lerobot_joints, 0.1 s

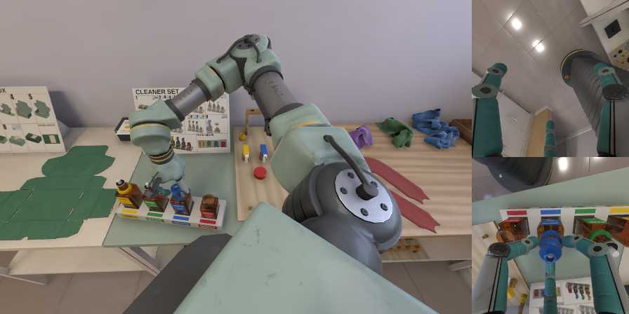R joints 101 43 -115 121 -116 85 -128, 415 -202 163, -1 -1 -100, 100 -2 -1, 43, tips 0 -29 146, 26 15 147, -26 15 147. L joints 138 85 -112 124 -126 141 -74, 304 430 348, 0 0 -100, 50 -87 0, 142, tips 0 82 147, 71 -41 147, -71 -41 147. Torso joints 424. Base. Head -52 47. Camera 74 -61 658, 41 -54 -74, -79 -61 0
{"right_j1.pos": 101.2, "right_j2.pos": 43.5, "right_j3.pos": -114.8, "right_j4.pos": 121.1, "right_j5.pos": -116.4, "right_j6.pos": 85.4, "right_j7.pos": -127.6, "right_grip.pos": 30, "right_thumb_x.pos": 0.0, "right_thumb_y.pos": -29.4, "right_thumb_z.pos": 146.4, "right_index_x.pos": 25.9, "right_index_y.pos": 14.6, "right_index_z.pos": 146.9, "right_middle_x.pos": -25.9, "right_middle_y.pos": 14.9, "right_middle_z.pos": 146.7, "left_j1.pos": 138.4, "left_j2.pos": 85.2, "left_j3.pos": -111.9, "left_j4.pos": 124.0, "left_j5.pos": -126.1, "left_j6.pos": 141.1, "left_j7.pos": -73.5, "left_grip.pos": 100, "left_thumb_x.pos": 0.0, "left_thumb_y.pos": 82.0, "left_thumb_z.pos": 146.6, "left_index_x.pos": 71.1, "left_index_y.pos": -41.0, "left_index_z.pos": 146.5, "left_middle_x.pos": -71.1, "left_middle_y.pos": -41.0, "left_middle_z.pos": 146.5, "t1.pos": 424.0, "forward.pos": 0.0, "left.pos": 0.0, "turn_left.pos": 0.0, "pan.pos": -52.1, "tilt.pos": 47.3}

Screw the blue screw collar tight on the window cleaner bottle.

{"right_j1.pos": 103.6, "right_j2.pos": 42.4, "right_j3.pos": -118.2, "right_j4.pos": 121.3, "right_j5.pos": -114.9, "right_j6.pos": 82.5, "right_j7.pos": -151.9, "right_grip.pos": 30, "right_thumb_x.pos": 0.0, "right_thumb_y.pos": -29.4, "right_thumb_z.pos": 146.4, "right_index_x.pos": 25.6, "right_index_y.pos": 14.6, "right_index_z.pos": 146.8, "right_middle_x.pos": -25.2, "right_middle_y.pos": 14.4, "right_middle_z.pos": 146.6, "left_j1.pos": 138.4, "left_j2.pos": 85.2, "left_j3.pos": -111.9, "left_j4.pos": 124.0, "left_j5.pos": -126.1, "left_j6.pos": 141.1, "left_j7.pos": -73.5, "left_grip.pos": 100, "left_thumb_x.pos": 0.0, "left_thumb_y.pos": 82.0, "left_thumb_z.pos": 146.6, "left_index_x.pos": 71.1, "left_index_y.pos": -41.0, "left_index_z.pos": 146.5, "left_middle_x.pos": -71.1, "left_middle_y.pos": -41.0, "left_middle_z.pos": 146.5, "t1.pos": 424.0, "forward.pos": 0.0, "left.pos": 0.0, "turn_left.pos": 0.0, "pan.pos": -51.9, "tilt.pos": 47.3}
